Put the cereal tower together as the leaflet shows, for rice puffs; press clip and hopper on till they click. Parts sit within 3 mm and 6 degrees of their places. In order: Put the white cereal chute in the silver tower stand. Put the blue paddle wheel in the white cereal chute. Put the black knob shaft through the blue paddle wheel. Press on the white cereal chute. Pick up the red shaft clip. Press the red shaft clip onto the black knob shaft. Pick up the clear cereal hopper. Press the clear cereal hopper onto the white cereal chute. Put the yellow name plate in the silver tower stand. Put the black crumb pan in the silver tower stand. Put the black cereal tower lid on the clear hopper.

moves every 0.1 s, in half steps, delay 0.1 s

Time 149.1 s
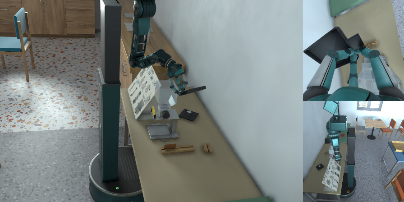C531 R553682590535578447428558539000t500494651i509505652m495503651e489677677

R411528445506538497500
R410542456511536497500
R412552466514534499500
R415562477519532499500
R418570488521530500500
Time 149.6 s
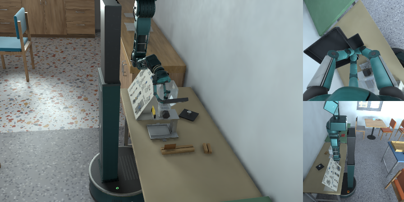C531 R527690575518581444450556566000t500494651i509505652m495503651e492677678

R424578502524526502500
R432582513529522502500
R442576519527518501500
R453566520524514502500
R467548519518510501500
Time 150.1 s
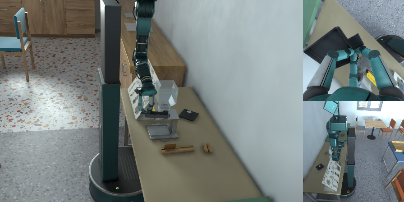C531 R508710576507592461466539586000t500494651i509505652m495503651e495677678

R480528512511506501500
R490512506
R496504503502502501500
R500500500
hold
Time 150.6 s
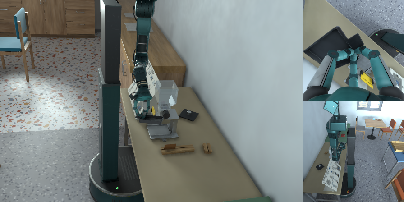C531 R503717579505595469471531591000t500494651i509505652m495503651e495677678

hold
B494500500
B484500500
B472500500
B461500500
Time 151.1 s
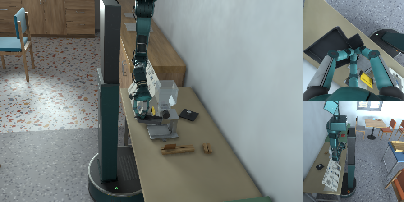C531 R502717578504595469471531591000t500494651i509505652m495503651e493677677

B451500499
B443500499
B437500499
B433500499
B431500499
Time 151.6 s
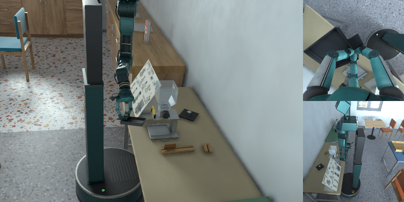C531 R476717571505595469471531591000t500494651i509505652m495503651e468677670

B431500500
B434500500
B438500500
B445500500
B454500500
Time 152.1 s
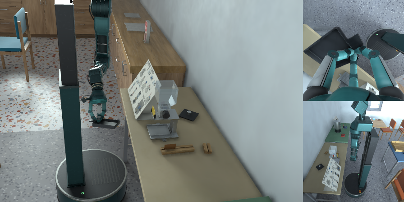C531 R445717563505595469471531591000t500494651i509505652m495503651e434677661

B463500500
B474500500
B485500500
B495500503
B500500513
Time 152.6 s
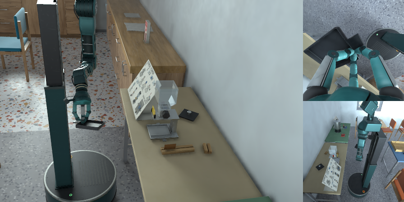C531 R424717557505595470471531591000t500494651i509505652m495503651e417677657

B501500528
B501500544
B500500556
B500500566
R500500500500498500500 B500500572
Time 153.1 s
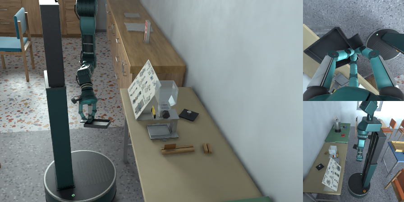C531 R434717561508595470461531587000t500494651i509505652m495503651e415677659

B500500576
R503500503 B500500576
R501498501 B500500573
B500500567
B500500559
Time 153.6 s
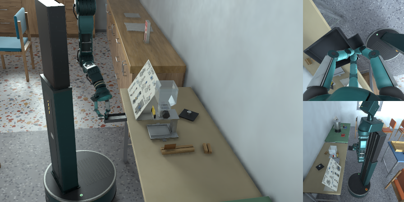C531 R454717574516595474439530573000t500494651i509505652m495503651e409677663

B500500547
R499500498 B500500533
B500500517
B504500503
B513500492
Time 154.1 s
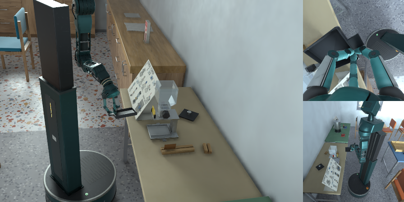C531 R463717583520595476428531563000t500494651i509505652m495503651e406677664

B527500483
B541499475
R506500506 B553498468
R506500506498502501500 B560498463
B563498463
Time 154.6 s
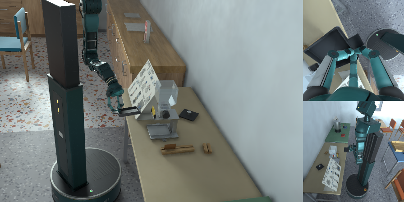C531 R470717589518595475433531568000t500494651i509505652m495503651e419677674

B562498463
B558498466
B550499470
B538499478
B524499485
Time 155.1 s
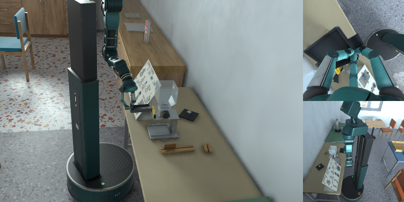C531 R486717601514595472442531576000t500494651i509505652m495503651e446677692

R496500498
hold
hold
hold
hold
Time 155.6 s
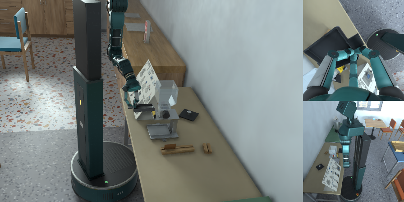C531 R489717603514595472445531577000t500494651i509505652m495503651e451677695

hold
hold
hold
R497498497
hold
